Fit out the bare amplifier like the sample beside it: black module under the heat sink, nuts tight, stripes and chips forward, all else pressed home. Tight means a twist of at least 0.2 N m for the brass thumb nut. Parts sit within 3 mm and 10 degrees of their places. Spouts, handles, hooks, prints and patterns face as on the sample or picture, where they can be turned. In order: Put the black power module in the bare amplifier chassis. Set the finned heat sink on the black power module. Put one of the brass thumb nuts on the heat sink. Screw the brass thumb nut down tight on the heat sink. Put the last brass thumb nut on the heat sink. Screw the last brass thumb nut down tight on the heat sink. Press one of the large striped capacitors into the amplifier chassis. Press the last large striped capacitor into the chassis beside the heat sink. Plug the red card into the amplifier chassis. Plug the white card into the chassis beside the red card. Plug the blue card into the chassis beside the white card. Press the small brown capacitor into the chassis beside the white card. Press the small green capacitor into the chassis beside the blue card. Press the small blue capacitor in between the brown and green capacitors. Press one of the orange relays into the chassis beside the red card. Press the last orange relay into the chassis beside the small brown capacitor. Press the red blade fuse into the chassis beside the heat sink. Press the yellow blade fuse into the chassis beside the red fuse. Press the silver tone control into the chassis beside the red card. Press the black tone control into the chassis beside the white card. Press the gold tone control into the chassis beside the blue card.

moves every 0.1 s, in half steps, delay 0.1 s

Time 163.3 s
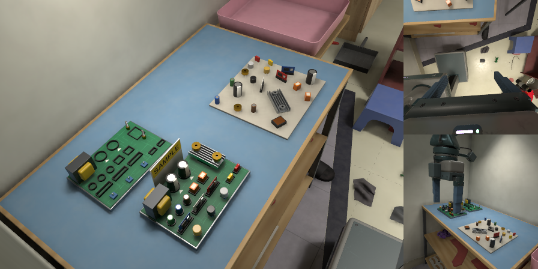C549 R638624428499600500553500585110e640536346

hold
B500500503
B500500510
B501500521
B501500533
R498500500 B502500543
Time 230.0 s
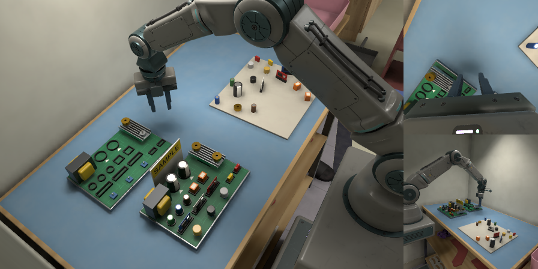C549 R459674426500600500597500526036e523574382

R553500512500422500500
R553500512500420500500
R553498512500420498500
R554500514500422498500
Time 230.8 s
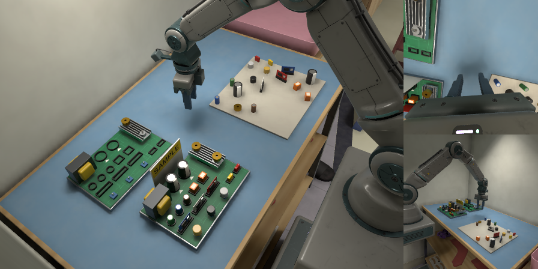C549 R481674431500600500520500598036e540565391

R554504514500422500500
R554504514500422500500
R553508512500422498500
R553508512502422498500
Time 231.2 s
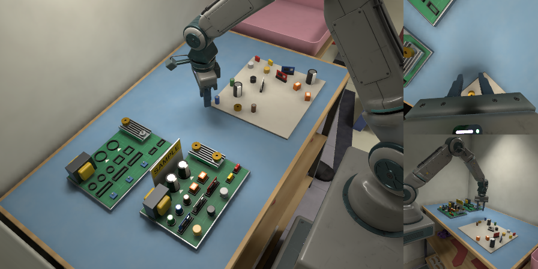C549 R492675433500600500466500594036e550562395

R553510512502420500500e552498527
R554510514500420500500e554500528
R556514516500422500500
R553518512500422500500
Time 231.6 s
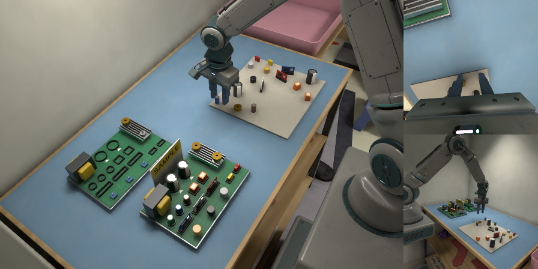C549 R503677435500600501421500562036e560562400

R549522509500428500500
R543524510500438498500
R530526509500456498500
R517528505500474500500
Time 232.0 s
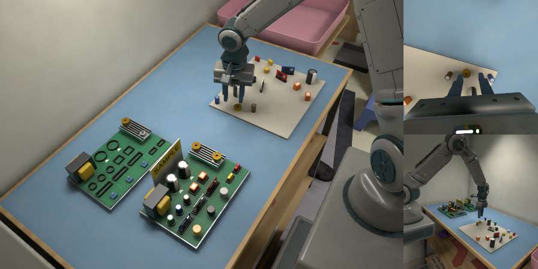C549 R513681437500600500401500516036e568563405

R509524502500488500500
R504516499
R500506500
hold
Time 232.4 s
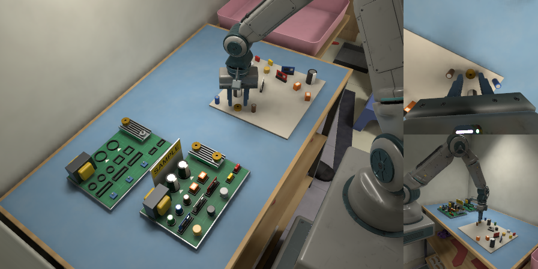C549 R515686438500600500400500503036e569565408

hold
R500506500
R502512498
R502518498
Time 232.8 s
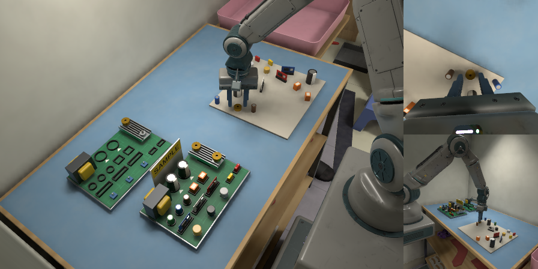C549 R515687438500600500400500504036e569566408

R502518498
R500514500
R500508500
R500504500
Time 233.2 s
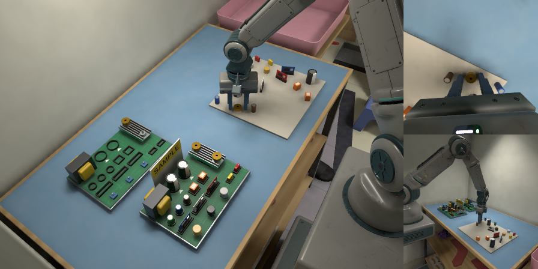C549 R515690438500600500400500504036e568567409

hold
hold
R500500500500500500464
hold
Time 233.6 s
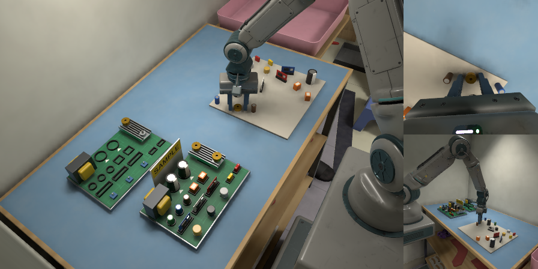C549 R516691438500600500400500504036e568567409

hold
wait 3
R500486500
R496470499
R485452495500496500500
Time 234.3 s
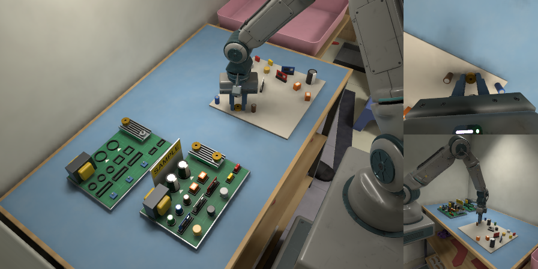C549 R516690438500600500400500504024e568567409

R471442487500492500500
R447436479500486500500
R427438469500480500500
R409450462500476500500
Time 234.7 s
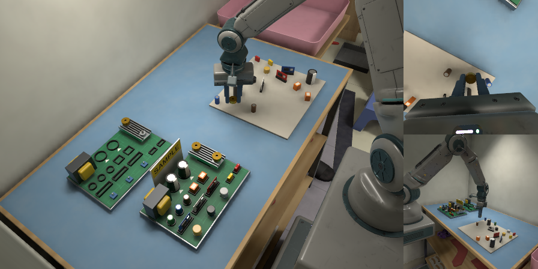C549 R510679436500600501400500499024e568563405

R403464459500474500500
R400476458498474500500
R398484458500474500500
R398492458500474500500
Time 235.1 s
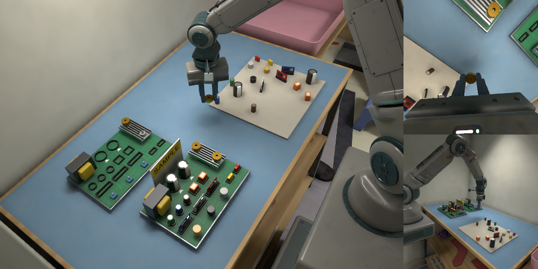C549 R491671428500600500402500481024e560564403

R397498458500472500500
R398502458500472502500
R398506458500474502500
R398508458500474502500
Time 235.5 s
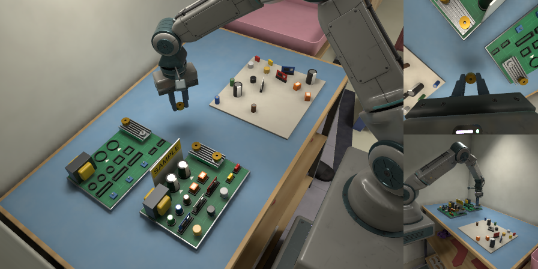C549 R470670420500600500407500462024e546572403

R401514460500474500500
R414516463500476500500
R429518471500482500500
R454520482500488502500
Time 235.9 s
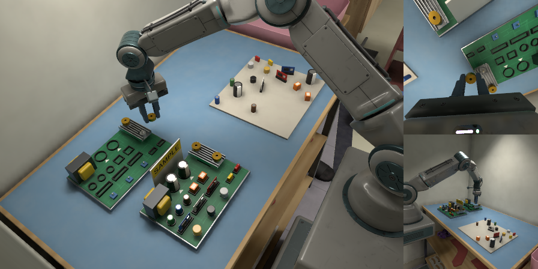C549 R450672412500600500416500446024e531583400

R476524492500494502500
R491518498
R498510498
hold
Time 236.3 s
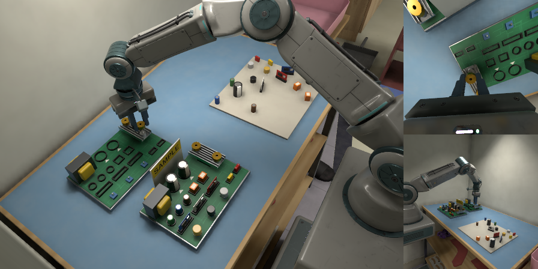C549 R443677410500600500419500441024e525588399

hold
hold
hold
R502506500
R502512500
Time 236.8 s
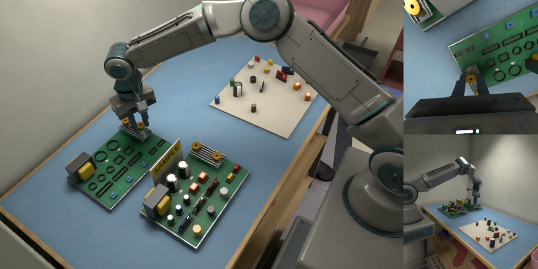C549 R443677410500600500419500442024e525588399

R502516500
R500514500
R500510500
R500510500
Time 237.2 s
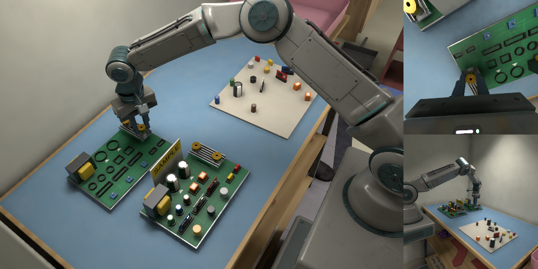C549 R443680409500600500419500442024e525589399

hold
hold
R500502500500526500507
R500502500500554500500e497496494
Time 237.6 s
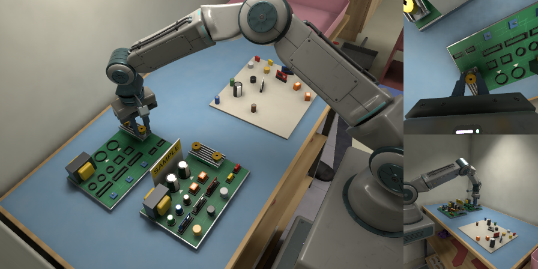C549 R443681409500600500419500442024e524590399

R500502500500584500500
R500502500500602500500
R502502500500612500500
R502502500500614500500
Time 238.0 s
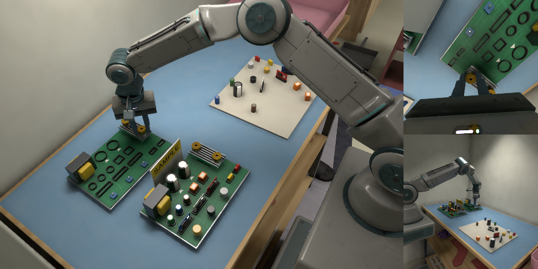C549 R443681409500600500401500490024e523588397

R502502500500614500500
R502502500498614500500
R502502498498614500500
R502502498500614500500
